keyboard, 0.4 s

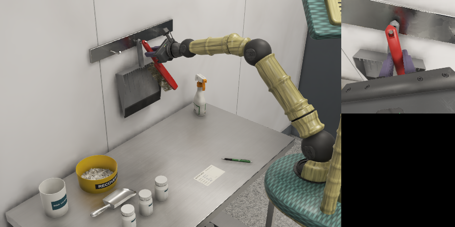R -96 739 1776, -74 32 59, 48 -35 80, 22. Camera 1181, 0 51 86, 100 1 0

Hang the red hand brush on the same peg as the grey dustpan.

> a7 f2 e2 j7 x22
